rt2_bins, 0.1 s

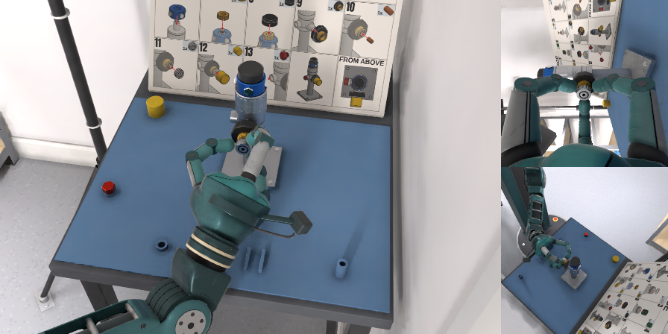R 509 -230 100, 100 5 0, -2 52 -85, 27, tips 0 -21 136, 19 11 136, -19 11 136. Base. Camera 14 -358 613, 65 16 -74, 23 -97 -1

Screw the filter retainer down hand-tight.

0 128 128 128 128 128 128 223 128 128 128 128 128 128 128 128 128 128 128 128
